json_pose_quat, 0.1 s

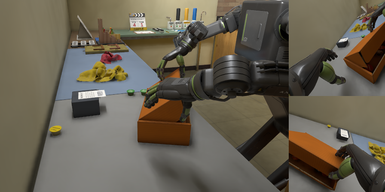R 430 42 155, 3 29 -96, 100 -7 1, 65, tips 15 3 125, 21 80 126, 4 86 125, -12 86 121, -27 83 109. L 491 362 176, 12 -37 -92, -77 56 -32, 77, tips 15 -1 125, 21 -93 125, 4 -93 125, -13 -94 122, -27 -95 107. Base. Camera 583 891 454, -4 -91 -41, -100 5 0
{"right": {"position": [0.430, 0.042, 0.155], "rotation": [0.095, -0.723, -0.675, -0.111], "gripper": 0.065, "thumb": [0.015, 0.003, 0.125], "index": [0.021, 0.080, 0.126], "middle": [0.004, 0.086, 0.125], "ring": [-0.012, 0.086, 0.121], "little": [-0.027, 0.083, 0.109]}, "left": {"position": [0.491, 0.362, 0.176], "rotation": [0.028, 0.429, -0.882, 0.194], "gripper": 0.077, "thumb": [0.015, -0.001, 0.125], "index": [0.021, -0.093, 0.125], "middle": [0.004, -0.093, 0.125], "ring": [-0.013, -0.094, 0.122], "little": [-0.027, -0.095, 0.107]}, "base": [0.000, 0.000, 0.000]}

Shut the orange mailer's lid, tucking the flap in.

{"right": {"position": [0.432, 0.042, 0.153], "rotation": [0.092, -0.723, -0.675, -0.114], "gripper": 0.047, "thumb": [0.016, 0.016, 0.125], "index": [0.021, 0.075, 0.125], "middle": [0.004, 0.081, 0.125], "ring": [-0.012, 0.084, 0.121], "little": [-0.027, 0.081, 0.109]}, "left": {"gripper": 0.078, "thumb": [0.015, 0.000, 0.125], "ring": [-0.012, -0.093, 0.122]}}
